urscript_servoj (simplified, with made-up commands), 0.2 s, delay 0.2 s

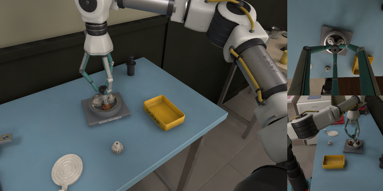R joints 114 22 -100 72 -71 94 -17, 591 -26 100, 0 0 -100, -41 -91 0, 26, tips 0 -19 199, 17 9 199, -17 10 199. Torso joints 330. Camera 56 133 521, 66 -40 -63, -49 -87 4
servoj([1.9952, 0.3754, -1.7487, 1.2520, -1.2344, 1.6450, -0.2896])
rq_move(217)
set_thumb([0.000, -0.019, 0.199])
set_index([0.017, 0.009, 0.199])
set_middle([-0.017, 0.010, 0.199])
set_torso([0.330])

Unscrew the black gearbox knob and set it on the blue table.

servoj([1.9436, 0.3777, -1.6577, 1.2475, -1.3026, 1.6975, -1.3348])
rq_move(239)
set_thumb([0.000, -0.012, 0.197])
set_index([0.007, 0.003, 0.196])
set_middle([-0.007, 0.005, 0.196])
